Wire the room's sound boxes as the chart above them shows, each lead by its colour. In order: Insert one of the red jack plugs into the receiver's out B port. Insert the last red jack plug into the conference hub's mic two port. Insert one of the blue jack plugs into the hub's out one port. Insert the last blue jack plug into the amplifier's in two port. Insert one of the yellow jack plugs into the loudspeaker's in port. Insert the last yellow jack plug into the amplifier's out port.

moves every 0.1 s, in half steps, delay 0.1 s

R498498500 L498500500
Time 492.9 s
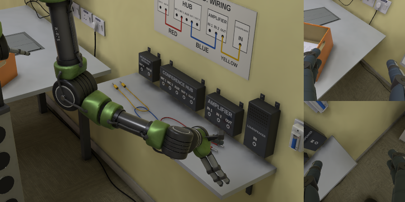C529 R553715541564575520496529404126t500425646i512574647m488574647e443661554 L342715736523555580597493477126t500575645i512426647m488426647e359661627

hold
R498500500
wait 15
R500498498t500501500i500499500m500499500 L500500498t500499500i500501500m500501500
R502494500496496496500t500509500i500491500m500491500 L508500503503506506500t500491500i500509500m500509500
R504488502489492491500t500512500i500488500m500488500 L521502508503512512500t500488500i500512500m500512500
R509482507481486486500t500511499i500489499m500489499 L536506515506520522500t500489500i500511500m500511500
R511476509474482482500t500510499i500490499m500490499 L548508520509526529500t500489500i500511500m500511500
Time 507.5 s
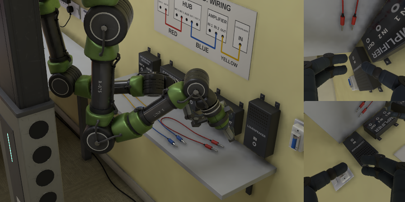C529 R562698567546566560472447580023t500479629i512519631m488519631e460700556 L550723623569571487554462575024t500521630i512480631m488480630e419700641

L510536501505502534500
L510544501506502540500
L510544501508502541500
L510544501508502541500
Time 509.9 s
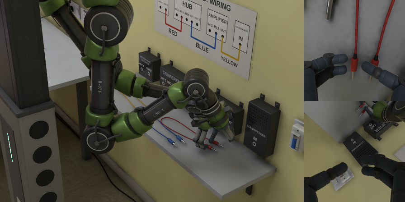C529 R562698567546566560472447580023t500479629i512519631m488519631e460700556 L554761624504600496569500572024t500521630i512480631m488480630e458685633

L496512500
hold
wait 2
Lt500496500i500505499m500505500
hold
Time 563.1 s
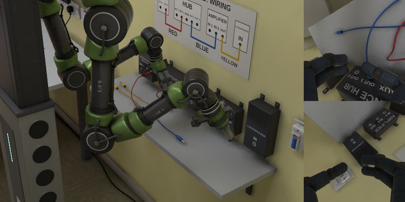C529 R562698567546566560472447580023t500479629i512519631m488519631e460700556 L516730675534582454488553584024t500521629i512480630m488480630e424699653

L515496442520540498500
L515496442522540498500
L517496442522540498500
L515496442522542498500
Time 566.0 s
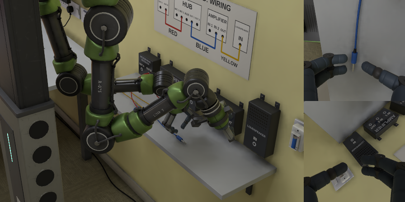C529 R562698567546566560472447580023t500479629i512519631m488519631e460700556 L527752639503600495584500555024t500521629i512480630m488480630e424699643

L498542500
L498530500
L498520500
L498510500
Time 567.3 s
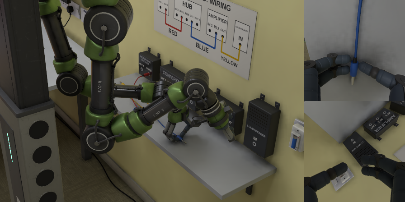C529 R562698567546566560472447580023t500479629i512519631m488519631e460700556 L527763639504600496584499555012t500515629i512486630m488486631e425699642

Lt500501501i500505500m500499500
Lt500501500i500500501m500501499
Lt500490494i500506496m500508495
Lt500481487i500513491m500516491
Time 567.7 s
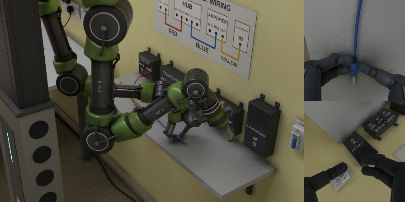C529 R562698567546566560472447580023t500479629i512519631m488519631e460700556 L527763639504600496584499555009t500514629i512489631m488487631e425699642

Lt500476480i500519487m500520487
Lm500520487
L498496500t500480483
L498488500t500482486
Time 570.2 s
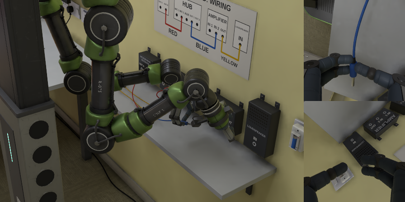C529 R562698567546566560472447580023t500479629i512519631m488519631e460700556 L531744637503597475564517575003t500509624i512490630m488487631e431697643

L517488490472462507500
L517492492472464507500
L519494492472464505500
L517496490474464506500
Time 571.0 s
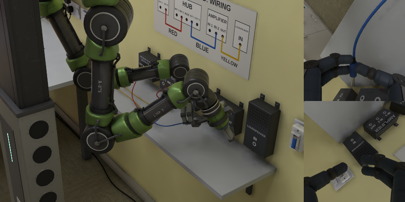C529 R562698567546566560472447580023t500479629i512519631m488519631e460700556 L537742633513586450527545585003t500509624i512490630m488487631e439695645

L517502492474464504500
L517504490474464506500
L519502492472462507500
L520504494472462507500
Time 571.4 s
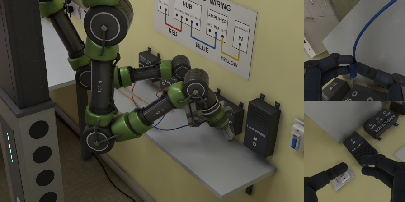C529 R562698567546566560472447580023t500479629i512519631m488519631e460700556 L541743631523577440505561579003t500509624i512490630m488487631e441694646

L520504496472462505500
L520504496472464505500
L520504498472464505500
L520504502474464506500
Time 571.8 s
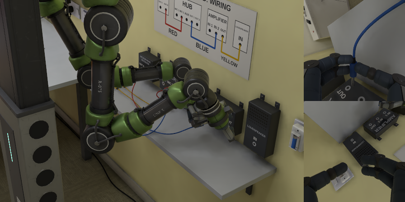C529 R562698567546566560472447580023t500479629i512519631m488519631e460700556 L546743630535567435487573567003t500509624i512490630m488487631e442694647

L520502504474464506500
L527502512480474504500
L532502515488484501500
L525500514
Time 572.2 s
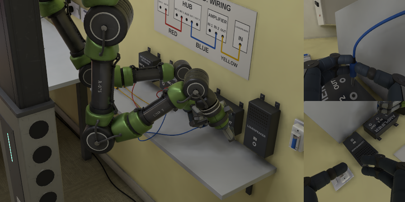C529 R562698567546566560472447580023t500479629i512519631m488519631e460700556 L549744630545560433473580554003t500509624i512490630m488487631e443693649

L513500507498496500500
hold
hold
L496498500
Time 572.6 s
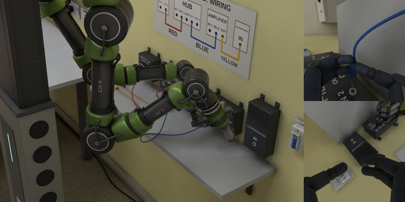C529 R562698567546566560472447580023t500479629i512519631m488519631e460700556 L553744632547558434471581551003t500509624i512490630m488487631e446692650

hold
hold
L507500507
L513500513
L517498514
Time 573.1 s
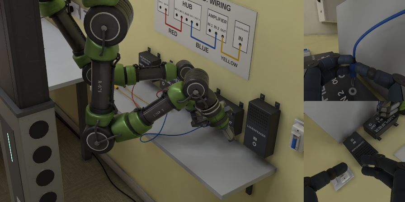C529 R562698567546566560472447580023t500479629i512519631m488519631e460700556 L553744632547558434471581551003t500509624i512490630m488487631e446692650

L513498511
L511498509
L509498509
L509498511504494496500
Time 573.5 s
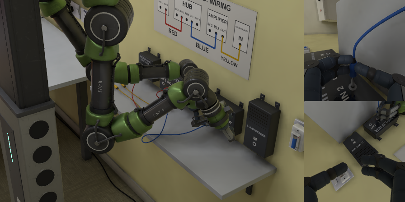C529 R562698567546566560472447580023t500479629i512519631m488519631e460700556 L556744634547558434471581551003t500509624i512490630m488487631e449690651

L511496511505490491500
L511496511507484489500
L509496511505484489500
L507496511503488492500
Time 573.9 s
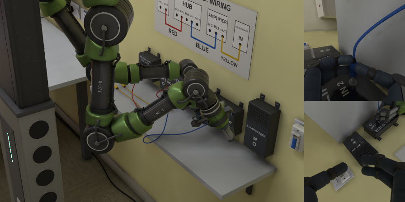C529 R562698567546566560472447580023t500479629i512519631m488519631e460700556 L558744636552558437472581552003t500509624i512490630m488487631e449690651

hold
hold
hold
hold
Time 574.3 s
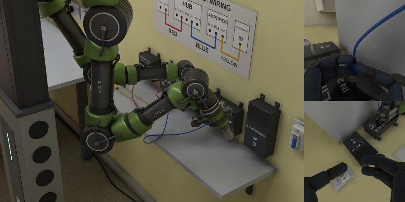C529 R562698566546566560472447580023t500479629i512519631m488519631e460700556 L559744637556557441472581551003t500509624i512490630m488487631e447691650

hold
L500494504
L505494508
L509494509
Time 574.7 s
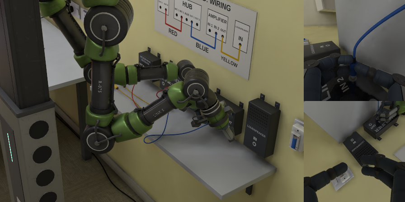C529 R562698567546566560472447580023t500479629i512519631m488519631e460700556 L560744637557557441472581551003t500509624i512490630m488487631e447691650

L511494511
L513494513
L515494515
L518494516
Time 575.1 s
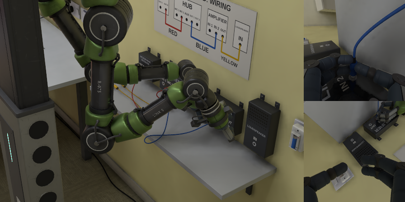C529 R562698566546566560472447580023t500479629i512519631m488519631e460700556 L560744637556557440472581551003t500509625i512490630m488487631e448691651

L518494516
hold
hold
hold
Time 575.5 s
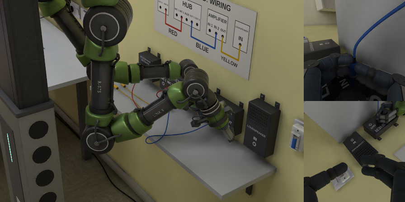C529 R562698566546566560472447580023t500479629i512519631m488519631e460700556 L562744639556557441472581551003t500509624i512490630m488487631e450690651

hold
L507494509
L509494511
L511494513
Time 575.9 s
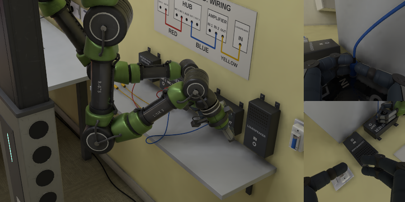C529 R562698566546566560472447580023t500479629i512519631m488519631e460700556 L562744639556557441472581551003t500509625i512490630m488487631e450689651

L513494513
hold
hold
L507494509
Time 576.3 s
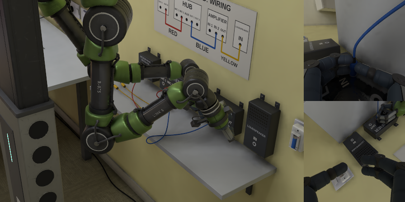C529 R562698566546565560472447580023t500479629i512519631m488519631e460700556 L562744639556558440472581551003t500509624i512490630m488487631e451689651

L503494506
L498494502
L494494501
hold
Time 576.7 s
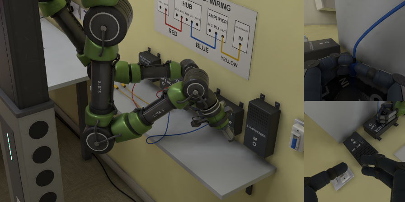C529 R562698567546566560472447580023t500479629i512519631m488519631e460700556 L562744639557557441472581551003t500509625i512490630m488487631e450689651

hold
hold
R498500520500496496500
R504504546497490492500 L492492501t500488492i500512492m500515490
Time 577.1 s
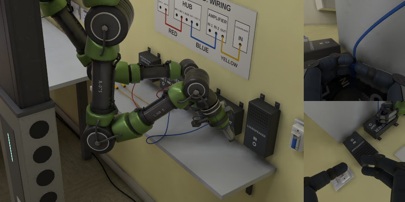C529 R562698567546566560472447580023t500479629i512519631m488519631e460700556 L562744639557557441472581551003t500509625i512490630m488488631e450690651

R508508584495482488500 L480478506t500501500i500500497m500502496
R506512608493476485500 L461462508500498500500t500510504i500491500m500493499
R495516623492470481500 L432440498504496500500t500512504i500489502m500491500
R480518626492468479500 L407430489506492499500
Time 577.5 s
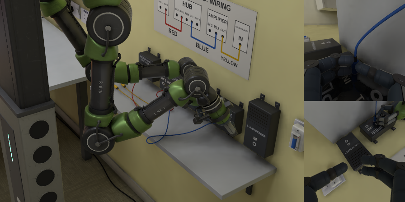C529 R564700578545565562462451578023t500479629i512519631m488519631e458700554 L560741640557557441472581551005t500512626i512489628m488488629e447691651

R463518624492466477500 L390430500510488499500t500505501i500496501
R449518621492466477500 L384438525512484499500t500501500
R438518616492466477500 L387450557514482499500
R432518615492466477500 L393460578514482499500
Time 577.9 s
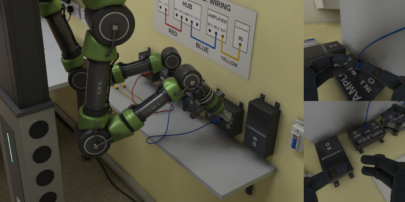C529 R559703600540563567442461572023t500479629i512519631m488520631e453699549 L543730640561560448468578554024t500522630i512480631m488480631e430698648

R430518613490466479500 L398464590514482501500
R430518613490466479500 L398466594514482501500
R430518613492464479500 L398466594514480501500
R430520611492464477500 L398468594514480499500
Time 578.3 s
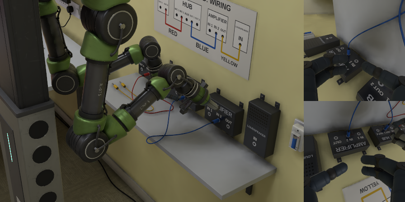C529 R547706619535562570425474560023t500479629i512520631m488520631e452698540 L526723654566564460463574556024t500522629i512480631m488480631e415700647

R428520609492464477500 L400468594514480499500
R428518609492466479500 L400468594514480499500
R426518609492466479500 L400468596516480501500
R426518609492466479500 L398468594516480501500
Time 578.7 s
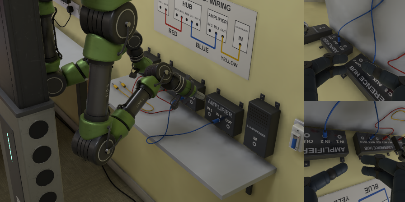C529 R537709636529562573412486546023t500479629i512520631m488520631e458698537 L511719669570566472457570557024t500522629i512480631m488480631e403701644

R424518608492466479500 L400468594516480501500
R424516608492466479500 L400468594516480501500
R423518606492466479500 L400466594516480499500
R423518606490466479500 L400468594516480499500
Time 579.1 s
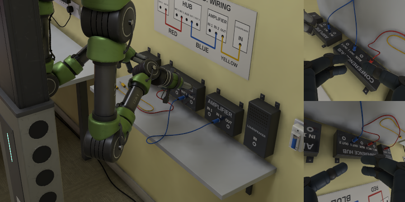C529 R522713657522562575403502526023t500479629i512520631m488520631e465700541 L492712687573568488450564558024t500522629i512480631m488480631e397700638

R423518606490464479500 L400466594516480499500
R421516604490464479500 L400468594514480501500
R421516604492466479500 L400468594514480501500
R421518604492466479500 L400468596516480501500
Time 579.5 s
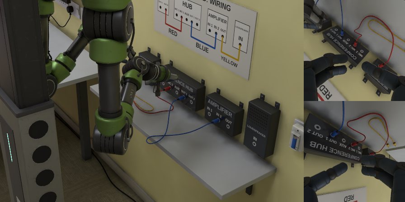C529 R509716676514565575401515506023t500479629i512520631m488520631e469701551 L475707703574567502444560557024t500522629i512480631m488480631e396700633

R421518604492466479500 L400468596516480501500
R421518604492466479500 L404468593516480501500
R419516604492466479500 L417472578514484501500
R421516600492466479500 L435478560510488501500
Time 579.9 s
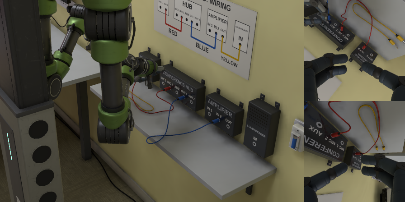C529 R495720694508567574405528485023t500479629i512520631m488520631e470700565 L458701720573567516437555555024t500522629i512480631m488480631e401700633

R432512585492472483500 L459486536506492499500
R448510565495478486500
R469504537497486492500 L494496503502498500500
L500498496
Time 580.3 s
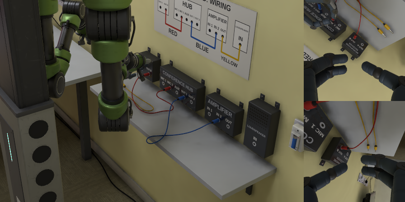C529 R483723709503570571413537468023t500479629i512520631m488520631e469698578 L449699728572566523434553554024t500522629i512480631m488480631e404700636

hold
R500498498500500500500
hold
hold
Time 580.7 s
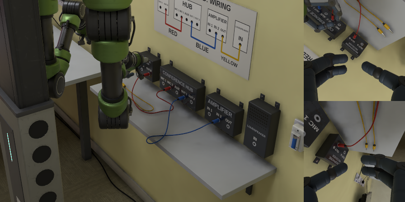C529 R481723711502570571415538465023t500479629i512520631m488520631e469697579 L449699728572566523434553554024t500522629i512480631m488480631e404700635

hold
hold
R501498494 L502498496
hold
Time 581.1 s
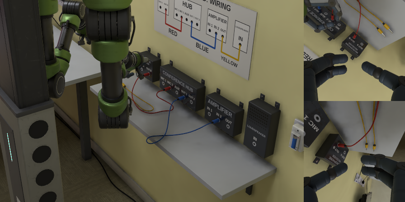C529 R481723712502570571414538465023t500479629i512520631m488520631e469697580 L449699728572566523434553554024t500522629i512480631m488480631e404700635

hold
L500498496
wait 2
B500503500
B498513500
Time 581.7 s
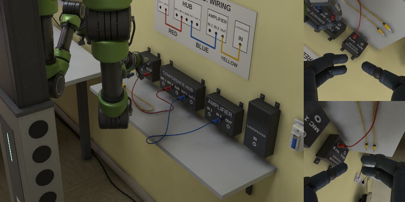C529 R482723711502570571414538465023t500479629i512520631m488520631e469698579 L449699728572566523434553554024t500522629i512480631m488480631e404700635

B496527500
B494541499
B493550499
B493554500
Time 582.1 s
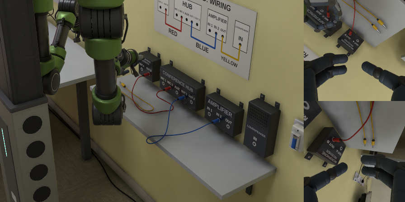C529 R474723720502570571414538465023t500479629i512520631m488520631e462698587 L442698736571566524434552554024t500522629i512480631m488480631e397700643

B493553500
B493547499
B494537499
B497525500
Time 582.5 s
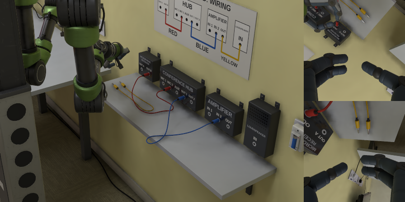C529 R458723737503570571414538465023t500479629i512520631m488520631e446698603 L426699754572566523434553554024t500522629i512480631m488480631e382700659

B499511500
hold
hold
R502498496
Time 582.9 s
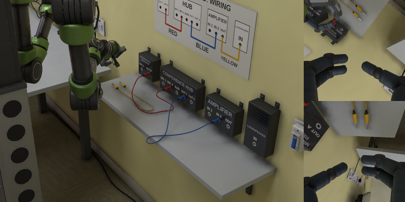C529 R455723740503570571414538465023t500479629i512520631m488520631e442698607 L423699757572566523434553554024t500522629i512480631m488480631e377700664

hold
hold
hold
hold
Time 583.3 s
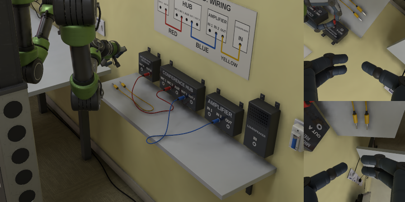C529 R456723740503570571414538465023t500479629i512520631m488520631e442698608 L423699756572566523434553554024t500522629i512480631m488480631e377700664

hold
hold
R502506498494500501500
R500516500486500501500
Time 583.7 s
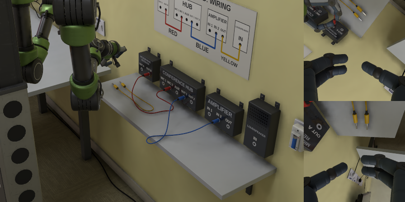C529 R456723739503570571414538465023t500479629i512520631m488520631e442698608 L423699756572566523434552554024t500522629i512480631m488480631e377700664

R502530504474500502500
R504538504466500503500
R506544503460500504500
R506546501458500504500
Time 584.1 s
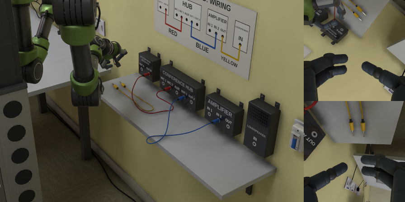C529 R456728740502578562414533461023t500479629i512520631m488520631e442696612 L423699756572566523434553554024t500522629i512480631m488480631e377700664

R506548501458500504500
R504548504458498504500
R504548504458498504500
R504546504458500504500
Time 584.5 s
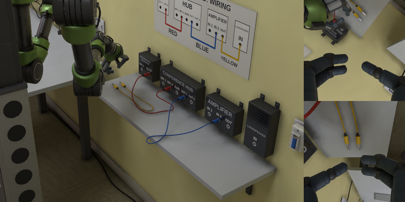C529 R457738741500592538414519453023t500479629i512520631m488520631e442692623 L423699756572566523434553554024t500522629i512480631m488480631e377700664

R504548504458500504500
R506546503460500502500
R504540504466500503500
R504528502472500503500
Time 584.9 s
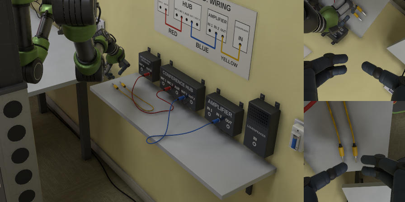C529 R458746741498598517413507450023t500479629i512520631m488520631e443684636 L423699756572566523434553554024t500522629i512480631m488480631e377700664

R502516498
hold
hold
hold
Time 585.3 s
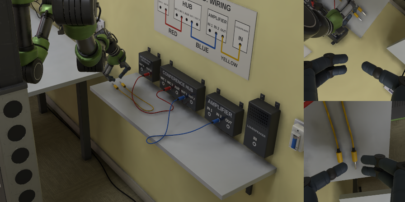C529 R458750741497600505413500450023t500479629i512520631m488520631e444678644 L423699756572566523434553554024t500522629i512480631m488480631e377700664

R500508498
R500522498
R500540498500500498500
R502552498
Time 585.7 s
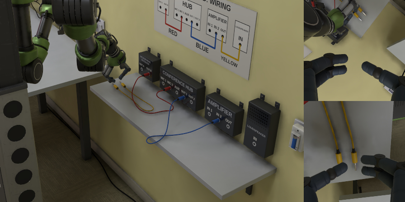C529 R458751741497600505413500450023t500479629i512520631m488520631e444678645 L423699756572566523434553554024t500522629i512480631m488480631e377700664

R500552498
R500542498
R500528498
R500520496
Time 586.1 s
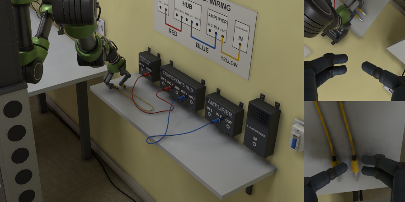C529 R459761741498600504413500450023t500479629i512520631m488520631e444674648 L423699756572566523434553554024t500522629i512480631m488480631e377700664

hold
hold
hold
hold
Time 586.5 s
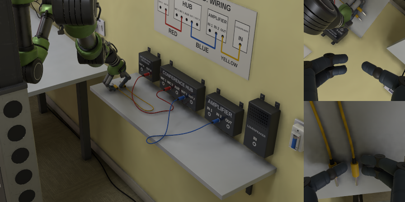C529 R459762741498600505413500450023t500479629i512520631m488520631e444673650 L423699756572566523434553554024t500522629i512480631m488480631e377700664

R500500498t500505500i500495500m500495500
R500502498
Rt500505500i500495500m500495500
Rt500504500i500495500m500495500
Rt500504501i500495500m500495500
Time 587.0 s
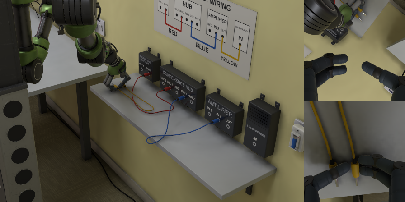C529 R459763741498600505413501450014t500484629i512515631m488515631e444672651 L423699756572566523434553554024t500522629i512480631m488480631e377700664

Rt500502501i500495500m500498500
Rt500498501i500495500m500501500
Rt500504497i500497498m500496497
Rt500515490i500490493m500487493
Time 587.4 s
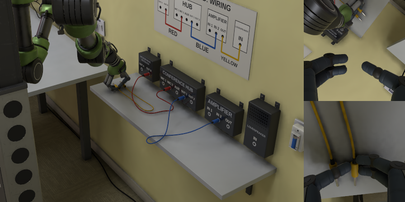C529 R459763741498600505413501450009t500486630i512511631m488513631e444672651 L423699756572566523434553554024t500522629i512480631m488480631e377700664

Rt500523482i500484489m500481488
Rt500523480i500482487m500480487
R500496496t500522482
R500490496t500520484
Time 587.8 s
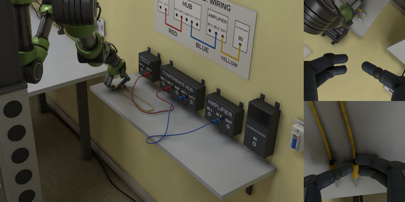C529 R459763741498600505413500450004t500490626i512510630m488512630e444672651 L423699756572566523434553554024t500522629i512480631m488480631e377700664

R500482496t500519486
R500470498
R500458498
R500450498
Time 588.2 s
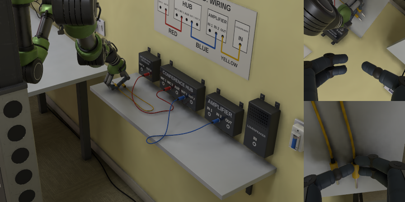C529 R459761741498600505413500450003t500491625i512509629m488513630e444674649 L423699756572566523434553554024t500522629i512480631m488480631e377700664

R500446496
R498448496
R498456496
R500472498
